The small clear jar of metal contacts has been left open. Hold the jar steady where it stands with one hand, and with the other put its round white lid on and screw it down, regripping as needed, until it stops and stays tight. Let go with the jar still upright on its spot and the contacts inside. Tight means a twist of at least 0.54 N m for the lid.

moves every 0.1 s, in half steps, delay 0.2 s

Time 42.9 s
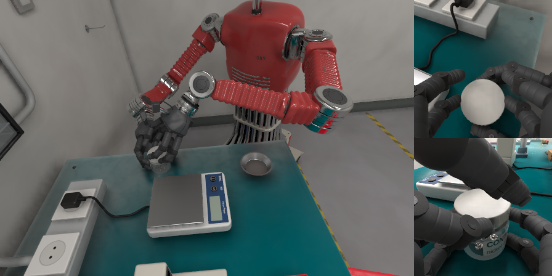C542 R456623365538526411408500461050t519467646i518533646m482534646r482467646e445630495 L455610363433567469459500591043t518530646i518471646m482467647r482533647e574587370

L503498500502540501500m500539485
L502498501502540501500
L502498501500540500500
L502498501500540500500
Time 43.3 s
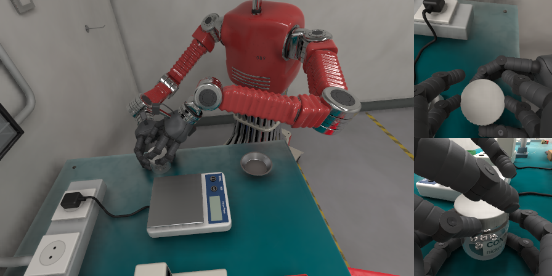C542 R456623365538526411408500461050t519467646i518533646m482534646r482467646e445630495 L455610363427567490486500599043t518530646i518471646m482467647r482533647e578588369

L502498501500540500500
L502498501500540500500
L500498500500540500500
L500498500502540501500
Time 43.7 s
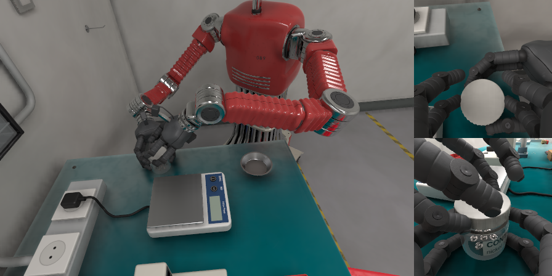C542 R456623365538526411408500461050t519467646i518533646m482534646r482467646e445630495 L455610364427567510514500599043t518530646i518471646m482467647r482533647e578589369

L502498501500540500500
L502498501500534500500
L500498503500524500500
L502498501500514500500m500540485
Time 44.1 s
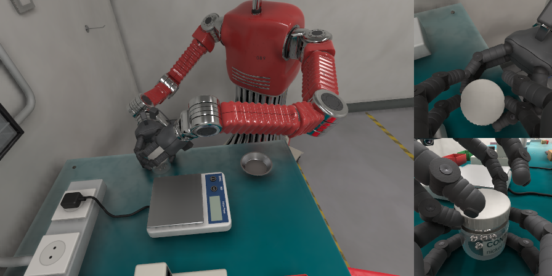C542 R456623365538526411408500461050t519467646i518533646m482534646r482467646e445630495 L455611365432567530541500591043t518530646i518471646m482467647r482533647e572591371

hold
hold
hold
Lt500505500i500495500m500536486r500464486
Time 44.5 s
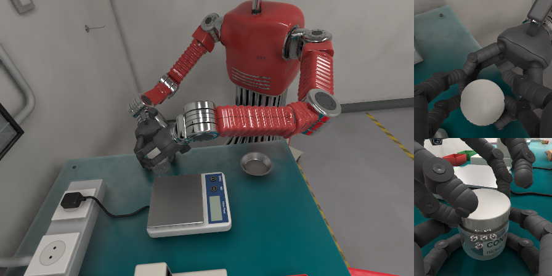C542 R456623365538526411408500461050t519467646i518533646m482534646r482467646e445630495 L455611365435567536549500587043t518530646i518471646m482467647r482533647e568590372

Lt500508500i500491500m500532488r500468488
Lt500511500i500489500m500528490r500472490
Li500491500m500526491r500474491
Lm500525492r500476492
Lm500524493r500478493
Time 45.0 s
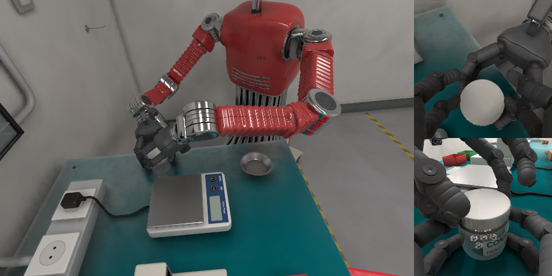C542 R456623365538526411408500461050t519467646i518533646m482534646r482467646e445630495 L455611365435567536549500587058t518537646i518463646m482466646r482532646e568590372

Lm500523493r500480493
Lm500521494r500481494
Lm500520495r500483495
Lm500518496r500484496
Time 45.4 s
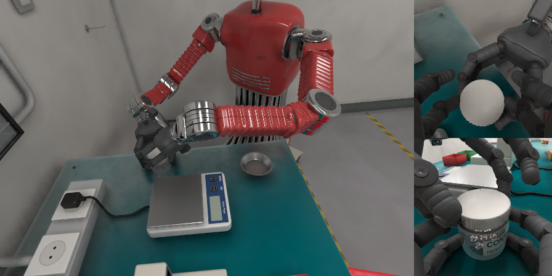C542 R456623365538526411408500461050t519467646i518533646m482534646r482467646e445630495 L455611365435567536549500587067t518541646i518458646m482466646r482533646e568590372

Lm500517496r500486496
Lm500515497r500488497
Lm500514497r500489497
Lm500512498r500490498
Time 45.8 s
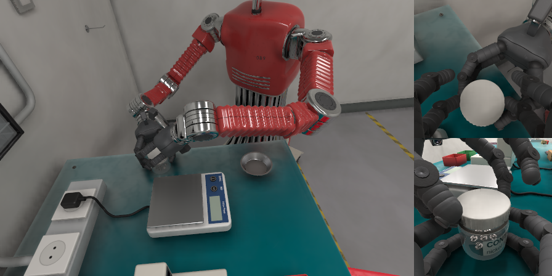C542 R456623365538526411408500461050t519467646i518533646m482534646r482467646e445630495 L455611365435567536549500587067t518541646i518458646m482466645r482533646e568590372

Lm500511498r500492498
Lm500509499r500493499
Lm500508499r500495499
Lm500506500r500496500
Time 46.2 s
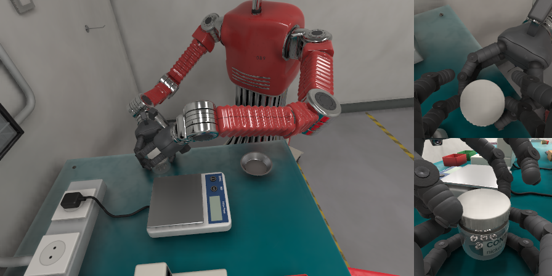C542 R457623365538526411408500461050t519467646i518533646m482534646r482467646e445630495 L455611365435567536549500587067t518541646i518458646m482466646r482534646e568590372

Lm500505500r500498500
Lm500504500r500499500
Lm500502500r500501500
Lm500501500r500502500
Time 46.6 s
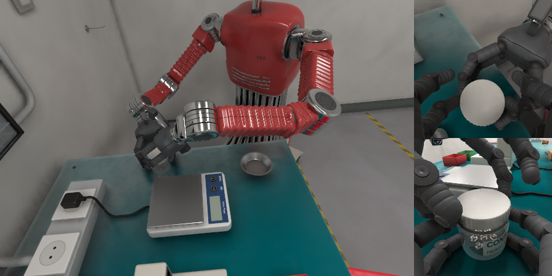C542 R456623365538526411408500461050t519467646i518533646m482534646r482467646e445630495 L455611365435567536549500587067t518541646i518458646m482465646r482534646e568590372

Lm500500501r500503500
Lm500499500r500504500
Lm500498500r500505500
Lm500497500r500507500
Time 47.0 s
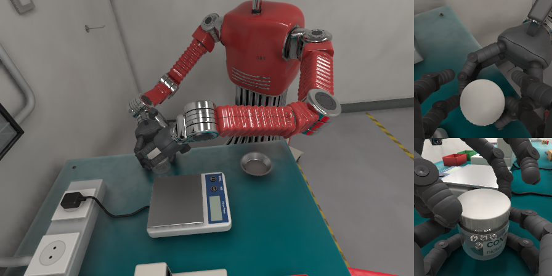C542 R456623365538526411408500461050t519467646i518533646m482534646r482467646e445630495 L455611365435567536549500587067t518541646i518458646m482464646r482535646e568590372

Lm500495500r500508501
Lr500508501
Lr500509501
Lm500498500r500509500
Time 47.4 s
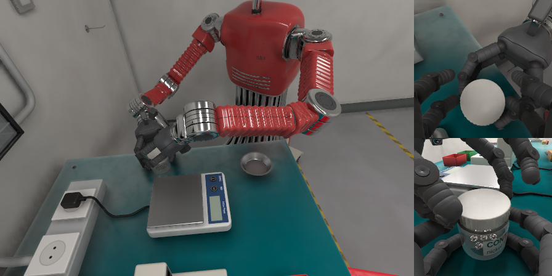C542 R457623365538526411408500461050t519467646i518533646m482534646r482467646e445630495 L455611365435567536549500587067t518541646i518458646m482461647r482537646e568590372

L500496503500496500500r500509500
L500492503500488500500r500510500
Ri501466488m501464488r501534488 L500486503500474500500
L502480501500456500500
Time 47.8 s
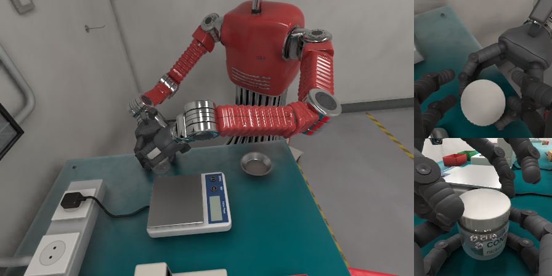C542 R456623365538526411408500461050t519467646i518533646m482534646r482467646e445630495 L455610365434567534546500589068t518542646i518458646m482458647r482542647e569590372

Ri501466488m501464488r501534488 L500480503500444500500r500502500
Ri501466488m501464488r501534488 L500486503500436500500r500496500
Ri501466488m501464488r501534488 L500494503500436500500r500495500
Ri501466488m501464488r501534488 L502496501500436500500r500495500
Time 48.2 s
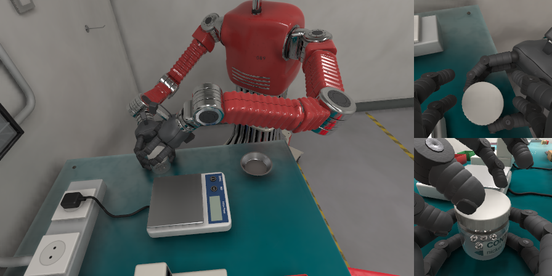C542 R456623365538526411408500461050t519467646i518533646m482534646r482467646e445630495 L455608364427568508511500599068t518542646i518458646m482458647r482547647e577587369

Ri501466488m501464488r501534488 L502498501500436500500
Ri501466488m501464488r501534488 L499498502502434501500
Ri501466488m501464488r501534488 L499498502502436501500
Ri501466488m501464488r501534488 L499496502500436500500
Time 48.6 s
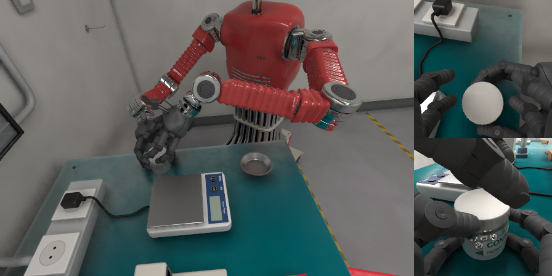C542 R456623365538526411408500461050t519467646i518533646m482534646r482467646e445630495 L455607363429567478471500596068t518542646i518458646m482458647r482543647e578584369

Ri501466488m501464488r501534488 L500496503497434500500
Ri501466488m501464488r501534488 L502500501498434499500
Ri501466488m501464488r501534488 L502506501500434500500
Ri501466488m501464488r501534488 L500506500500434500500
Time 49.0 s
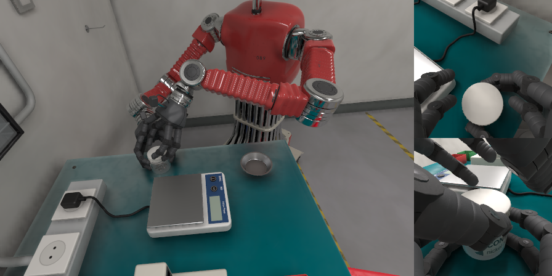C542 R456623365538526411408500461050t519467646i518533646m482534646r482467646e445630495 L456608363446567449432500573068t518542646i518458646m482458647r482542647e568582371

Ri501466488m501464488r501534488 L499506502500444500500
Ri501466488m501464488r501534488 L500504503500460500500
Ri501466488m501464488r501534488 L502502501498478499500
Ri501466488m501464488r501534488 Le488492509
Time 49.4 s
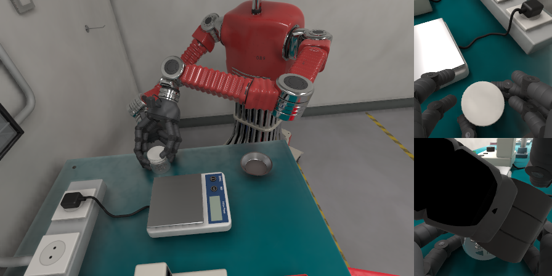C542 R456623365538526411408500461050t519467646i518533646m482534646r482467646e445630495 L456609362473567431407500537068t518542646i518458646m482458647r482542647e550581379

Ri501466488m501464488r501534488
Ri501466488m501464488r501534488
Ri501466488m501464488r501534488
Ri501466488m501464488r501534488
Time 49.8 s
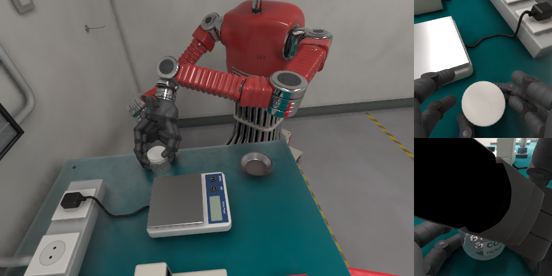C542 R456623365538526411408500461050t519467646i518533646m482534646r482467646e446630495 L456609362476567430406501533068t518542646i518458646m482458647r482542647e549580381

Ri501466488m501464488r501534488 Lt500498500i500502500m500502500r500498500
Ri501466488m501464488r501534488 L500500503t500495500i500505500m500505500r500495500
Ri501466488m501464488r501534488 L499502502t500492500i500509500m500509500r500492500
Ri501466488m501464488r501534488 Li500510500m500510500r500490500
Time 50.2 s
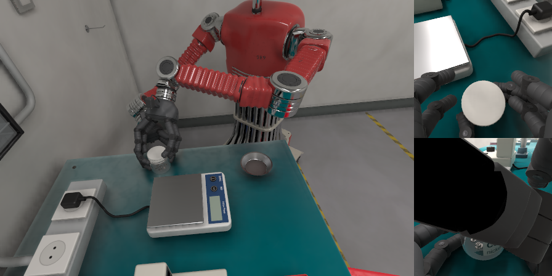C542 R456623365538526411408500461050t519467646i518533646m482534646r482467646e446630495 L456610362476567430406501533064t518540646i518460646m482460647r482541647e549580381

Ri501466488m501464488r501534488 Lt500495500i500505500m500505500r500495500
Ri501466488m501464488r501534488 Lt500495500i500504500m500499500r500500499
Ri501466488m501464488r501534488 Lt500495499i500507499m500510498r500490498
Ri501466488m501464488r501534488 L502496501500508500500t500487497i500520495m500523495r500477495
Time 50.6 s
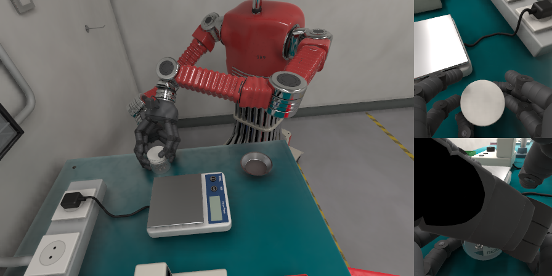C542 R456623365538526411408500461050t519467646i518533646m482534646r482467646e446630495 L456610362476567430406501533050t518533646i518468646m482465647r482535647e549581381

Ri501466488m501464488r501534488 L502496501500516500500t500480494i500530490m500534489r500466490
Ri501466488m501464488r501534488 L502496501502528501500t500486496i500520493m500530491r500470491
Ri501466488m501464488r501534488 L502496501502536501500t500510503i500485504m500504500r500496500
Ri501466488m501464488r501534488 L502496501500540500500i500477508r500495500
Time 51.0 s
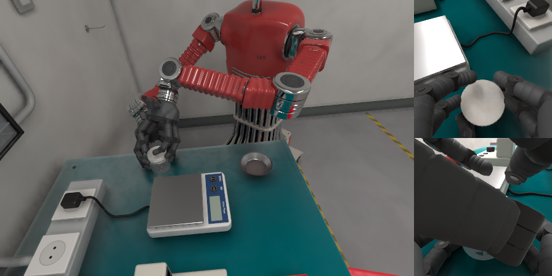C542 R456623365538526411408500461050t519467646i518533646m482534646r482467646e446630495 L456610362468567433410500543005t518514642i518493639m482467646r482533646e553581378

Ri502466488m501464488r501534488 L502496501500540500500m500505500r500494500
Ri502466488m502464488r502534488 L500498500500540500500m500507500
Ri502466488m502464488r502534488 L501498498500542500500m500508499r500492499
Ri502466488m502464488r502534488 L502498501500542500500m500509499r500491499
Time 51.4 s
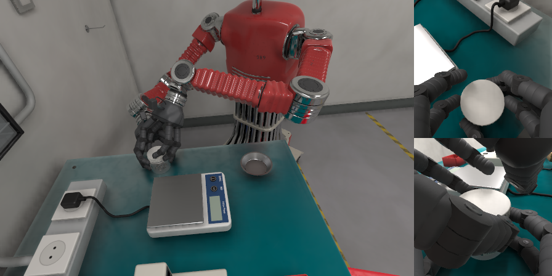C542 R456623365538526411408500461050t519467646i518533646m482534646r482467646e446630495 L456610363453567443423500564041t518529646i518472647m482465647r482534647e560582374

Ri502466488m502464488r502534488 L502498501502542501500i500499500m500510499r500490499
Ri502466488m502464488r502534488 L500496500502542501500m500510499r500489498
Ri502466488m502464488r502534488 L500498500500542500500m500511498r500489498
Ri502466488m502464488r502534488 L500498500500542500500m500512498r500488498
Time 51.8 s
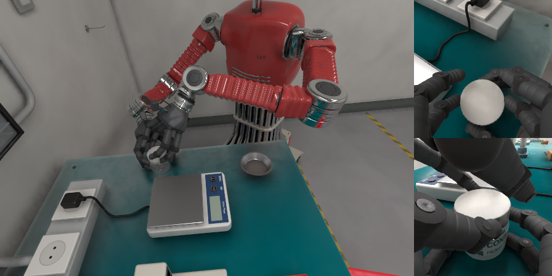C542 R456623365538526411408500461050t519467646i518533646m482534646r482467646e446630495 L455610363437567461448500585044t518530647i518470647m482465647r482534648e572583370

Ri502466488m502464488r502534488 L500496500500540500500m500513498r500488497
Ri502466488m502464488r502534488 L501496498502540501500m500514498r500487497
Ri502466488m502464488r502534488 L500498500502540501500m500515498
Ri502466488m502464488r502534488 L502498501500540500500m500515497r500486497
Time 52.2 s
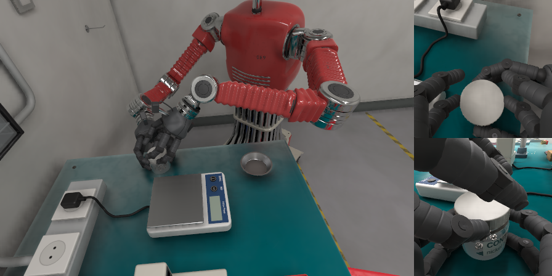C542 R456623365538526411408500461050t519467646i518533646m482534646r482467646e446630495 L455610363428567481475500597044t518530647i518470647m482466647r482534647e578584369

Ri502466488m502464488r502534488 L502496501500542500500m500516497r500485497
Ri502466488m502464488r502534488 L500496500500542500500m500517497r500485496
Ri502466488m502464488r502534488 L500498500500542500500m500518496r500484496
Ri502466488m502464488r502534488 L500496503500542500500r500483496
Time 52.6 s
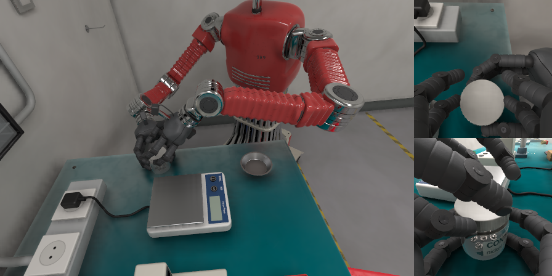C542 R456623365538526411408500461050t519467646i518533646m482534646r482467646e446630495 L455610364426567502503500600044t518530647i518470647m482466647r482534647e579586369

Ri502466488m502464488r502534488 L502496501500542500500m500519496
Ri502466488m502464488r502534488 L500496503500540500500r500482496
Ri502466488m502464488r502534488 L500496503500540500500m500520495r500481495
Ri502466488m502464488r502534488 L502496501500534500500
